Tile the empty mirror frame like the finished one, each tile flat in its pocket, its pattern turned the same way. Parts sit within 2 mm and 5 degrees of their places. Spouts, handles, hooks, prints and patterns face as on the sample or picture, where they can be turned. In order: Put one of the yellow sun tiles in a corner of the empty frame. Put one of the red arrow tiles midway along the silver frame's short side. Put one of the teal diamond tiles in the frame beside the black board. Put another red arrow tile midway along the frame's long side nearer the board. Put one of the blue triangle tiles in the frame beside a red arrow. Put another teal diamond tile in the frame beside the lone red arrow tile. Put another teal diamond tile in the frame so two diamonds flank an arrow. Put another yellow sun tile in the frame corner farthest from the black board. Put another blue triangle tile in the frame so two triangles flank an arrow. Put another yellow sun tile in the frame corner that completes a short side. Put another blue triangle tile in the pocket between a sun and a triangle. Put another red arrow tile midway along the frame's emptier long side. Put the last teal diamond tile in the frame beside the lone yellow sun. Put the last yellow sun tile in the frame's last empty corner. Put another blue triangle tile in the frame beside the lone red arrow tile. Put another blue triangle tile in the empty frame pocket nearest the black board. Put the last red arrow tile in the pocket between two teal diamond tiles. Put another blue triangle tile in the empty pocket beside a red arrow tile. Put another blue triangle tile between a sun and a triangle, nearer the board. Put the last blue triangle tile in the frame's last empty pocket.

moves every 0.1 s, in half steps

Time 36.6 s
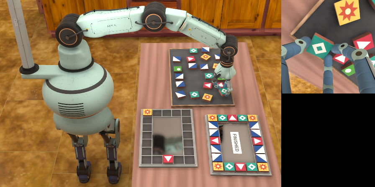C543 R582818596499600502473498596034t500456647i512508647m486508647e504723609

R439470474500510500500
R420476467500512500500
R409482464501512502500
R402490461501512502500
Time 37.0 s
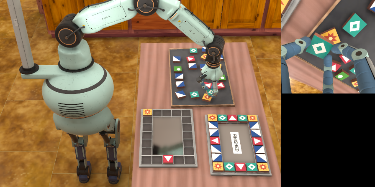C543 R564813589500600502481498598033t500456647i512508647m486507647e497702608

R401498459501512502500
R404504461501512502500
R406508460499512502500
R404514461499512502500
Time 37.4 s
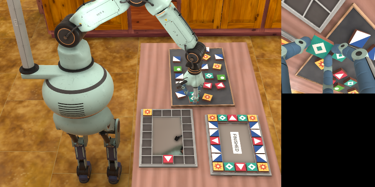C543 R542814580500600502490498600033t500456647i512508647m486507647e489689604

R409518464500512500500
R422522468500512500500
R439526474499512502500
R460526484499510502500
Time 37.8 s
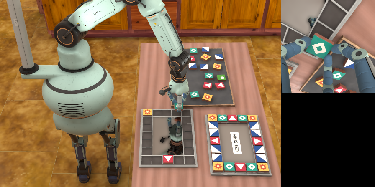C543 R527819574500600502499498600033t500456647i512508647m486507647e484685599

R479524491501506502500
R493514496500504500500
R498506499
hold
hold
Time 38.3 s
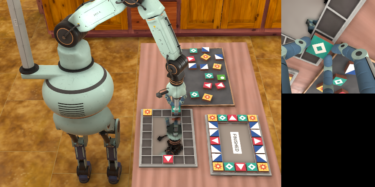C543 R525822573500600502502498600033t500456647i512508647m486507647e485686597

hold
R502508499
R504514499500498500500
R504514499
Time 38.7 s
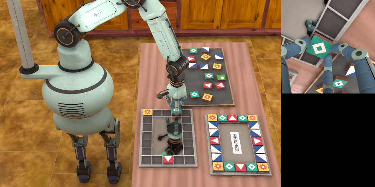C543 R525824573500600502501498600033t500456647i512508647m486507647e486687597

R502512499
R500510500
R500506500
R500502500
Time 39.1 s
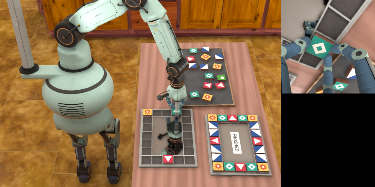C543 R526826573500600502501498600033t500456647i512508647m486507647e487689597

hold
hold
Rt500486499i509505499m492505500
Rt500477498i508504499m492505499
Rt500473497i508505499m492505499
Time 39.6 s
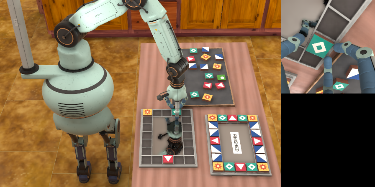C543 R526826573500600502501498600054t500439646i518511645m481511646e487689597

Rt500496500i504503501m496502500
Rt500510501i501500501m500500501
Rt500514502
Rt500509500m502499500
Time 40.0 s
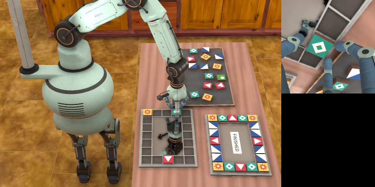C543 R526826573500600502501498600053t500445647i521512646m479512647e487689597

Rt500504500i499499500
hold
hold
R500488500
R500474500500502500500
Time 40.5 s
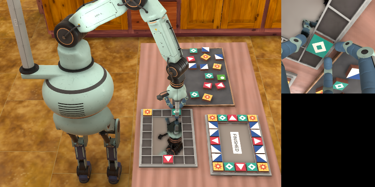C543 R526825573500600502501498600050t500447646i520511646m480511647e486688597

R502464508500508500500
R507462519500516500500
R514464542501526502500
R520466563501534502500
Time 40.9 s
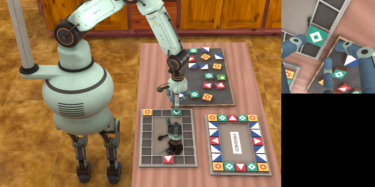C543 R527817577500600502513498599050t500447646i520511646m480511647e483683601

R527470582500536500500
R530478591500536500500
R534484596500538500500
R533488595502538499500
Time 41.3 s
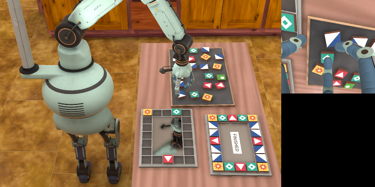C543 R534812597501600501540499592050t500447646i520511646m480511647e483680614

R531492595502536499500
R532494597502536499500
R534498596502538499500
R534500596500538500500
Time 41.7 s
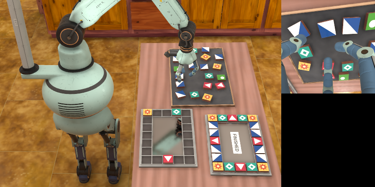C543 R541810618501600501564498577050t500447646i520511646m480511647e484682626

R534502596500536500500
R532504597502536499500
R531508595502538499500
R532510597502538499500
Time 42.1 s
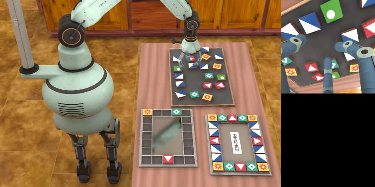C543 R548811639501600501583499556050t500447646i520511646m480511647e485687637

R534514596502538499500
R533516593502538499500
R527518580500536500500
R522520562499536498500
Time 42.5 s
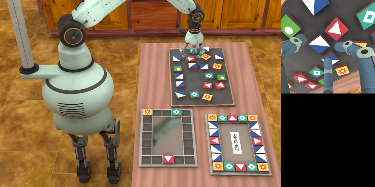C543 R555815659501600500595499531050t500447646i520511646m480511647e488696646

R514522542501530498500
R509522524502520499500
R505512511502510499500
R501504502
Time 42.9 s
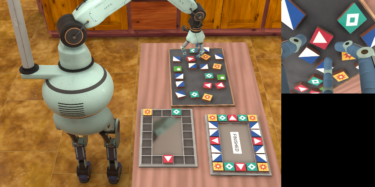C543 R557819665502600500599498515050t500447646i520511646m480511647e490701650

hold
R500500500500500500500
R500500500
R500502500
R501512502
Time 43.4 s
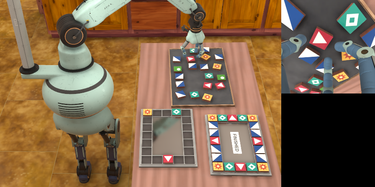C543 R557819665502600500599498515050t500447646i520511646m480511647e490701650

R502524506
R502528506
R501526502
R500520500
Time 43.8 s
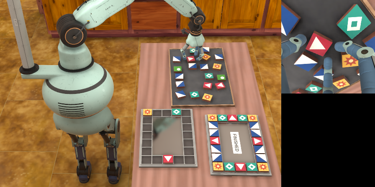C543 R557825666502600500599498515050t500447646i520511646m480511647e491705651

R500514500
hold
hold
hold
Rt500510500i494496500m507496500
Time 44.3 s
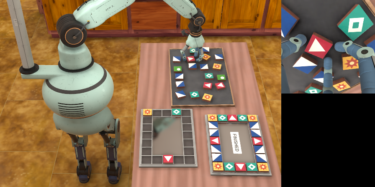C543 R557826666502600500599498515050t500447646i520511646m480511647e492706651

hold
Rt500507500
Rt500504500i497499500
Rt500505500i496498500m503498499
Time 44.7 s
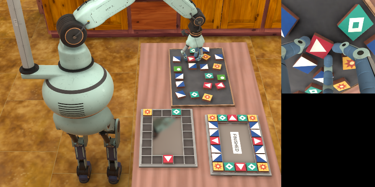C543 R557826666502600500599498515037t500455647i515509647m486509647e492706651

Rt500507500i495497500m504497499
Rt500507499i495496499
Rt500508499i496495498m504495498
Rt500508498i497494497m503494497
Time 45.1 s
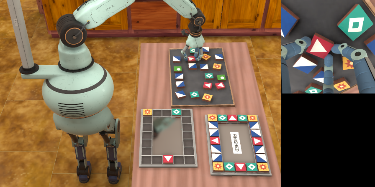C543 R557826666502600500599498515033t500456647i512508647m487509647e492706651

Ri499494496
hold
hold
R500484500
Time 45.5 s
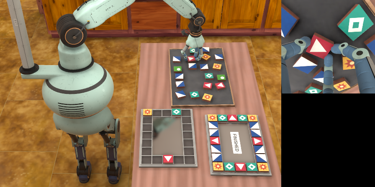C543 R557826666502600500599498515033t500456647i513507646m488508646e492706651

R499470498
R498464484
R495466468500502500500
R493470446500504500500
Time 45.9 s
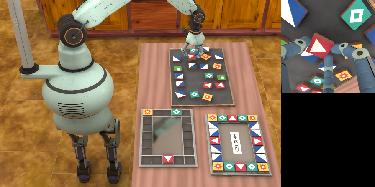C543 R557818661502600500599498514033t500456647i513507645m488508646e490701649

R491476424500504500500
R488480406500504500500
R486484394498504501500
R487488389498504501500
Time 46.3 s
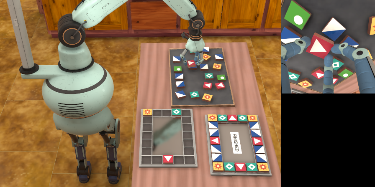C543 R554814640503600500599497511033t500456647i513507645m488508646e489693639

R488492391501504502500
R485494390501504502500
R485496390498504501500
R485498390498504501500
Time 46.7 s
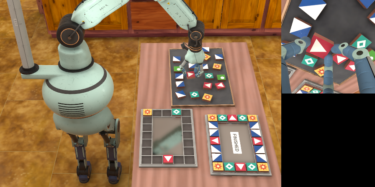C543 R551813616502600500600498508033t500456647i513507645m488508646e489689626

R487498387498506501500
R487500389
R485502390500504500500
R485502390500504500500
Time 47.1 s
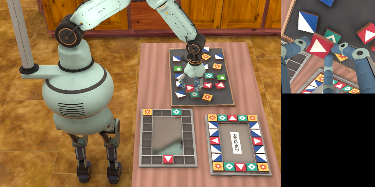C543 R548813591502600501600498504033t500456647i513507645m488508646e489688612

R485504390498504501500
R486506392498504501500
R487506389498504501500
R488508391498504501500
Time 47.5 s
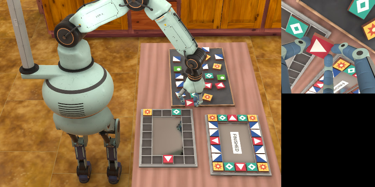C543 R545815567502600500600498502033t500456647i513507645m488508646e488691598

R485510390500506500500
R486514392
R486516394498504499500
R488518408498504499500
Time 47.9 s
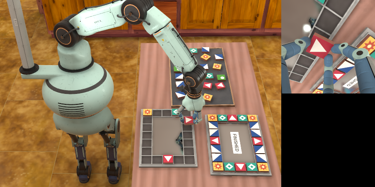C543 R541818544502600500600498498033t500456647i513507645m488508646e487697584

R491518426498504501500
R494520450498504501500
R496518472
R499512488
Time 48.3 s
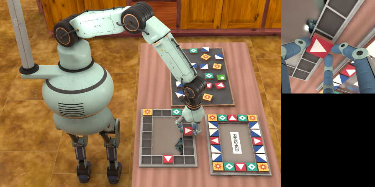C543 R540822534502600500600498496033t500456647i513507645m488508646e487703576

hold
hold
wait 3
R501498502
hold
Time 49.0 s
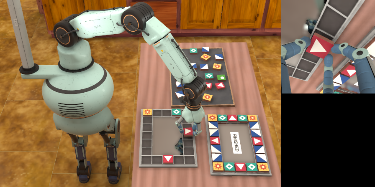C543 R540822534502600500600498496033t500456647i513507645m488508646e487703576

hold
hold
R500510500500502500500
R499518498500504500500
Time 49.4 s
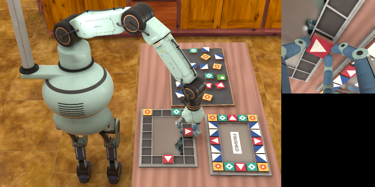C543 R540823534502600500600498495033t500456647i513507645m488508646e487703576

R499518498
R500514500
R500508500
R500504500
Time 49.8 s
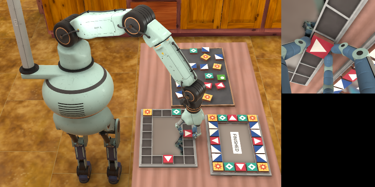C543 R540826534502600500600498495033t500456647i513507645m488508646e488706575

R500502500
hold
hold
Rt500490500i507504500m493504500
Rt500482499i508504499m492504499
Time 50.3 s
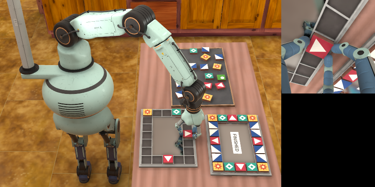C543 R540826534502600500600498494040t500451647i515509645m486509646e488706575

Rt500476497i508504498m492505498
Rt500493499i505503500m495503500
Rt500506501i501501502m498501502
Rt500511502
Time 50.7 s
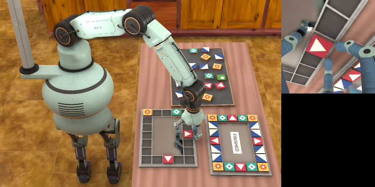C543 R540826534502600500600498495056t500441646i521512645m479513646e488706575

Rt500508501m501499501
hold
Rt500502500
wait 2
R500486500
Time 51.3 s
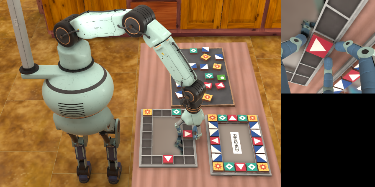C543 R540826534502600500600498495050t500447647i520512646m480512646e488706575

R501472502500502500500
R501464510500508500500
R502464522500516500500
R505464546502526499500
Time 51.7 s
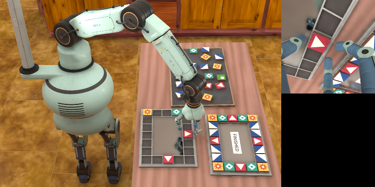C543 R540820536502600499599498490050t500447647i520512646m480512646e486700578

R507466569502534499500
R510472587500538500500
R511478599501538502500
R511482605501536502500
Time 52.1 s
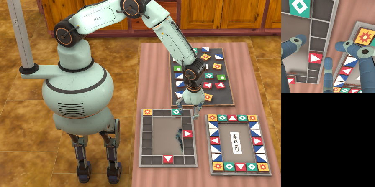C543 R543813555502600499592498462050t500447647i520512646m480512646e486692589

R511488603500536500500
R512492602502536499500
R512494602502538499500
R512496602500538500500
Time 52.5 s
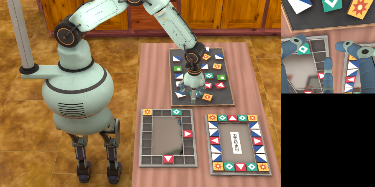C543 R545811577502600498578497438050t500447647i520512646m480512646e487687604

R512498602501536502500
R511498605502536501500
R511500605502538499500
R511504605502538499500
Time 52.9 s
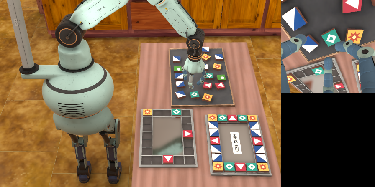C543 R548810600501600498558498418050t500447647i520512646m480512646e487686617

R513506604502538499500
R513508604500538500500
R512510602500536500500
R511512603502536499500
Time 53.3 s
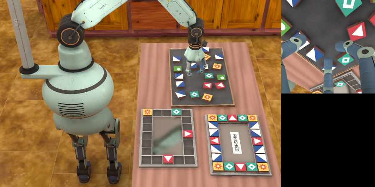C543 R551812623500600497533497406050t500447647i520512646m480512646e488688629

R510516601502538499500
R510518587500538500500
R509520568500536500500
R507522546502530499500
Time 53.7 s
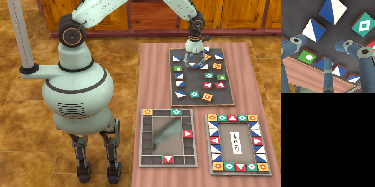C543 R552815640500600497509497400050t500447647i520512646m480512646e489694639

R503520526502522499500
R501512512
hold
hold
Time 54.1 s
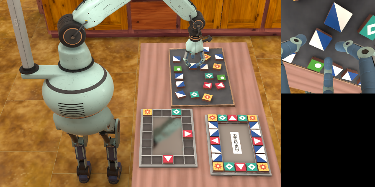C543 R553819646500600498496498400050t500447647i520512646m480512646e490696641

R499500498
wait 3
R499500498
hold
hold
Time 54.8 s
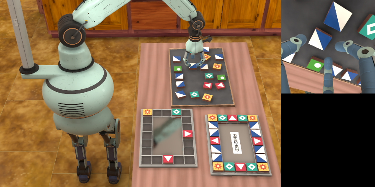C543 R553819645500600498496498400050t500447647i520512646m480512646e490696641

hold
R500514500
R498528499500502500500
R498530499
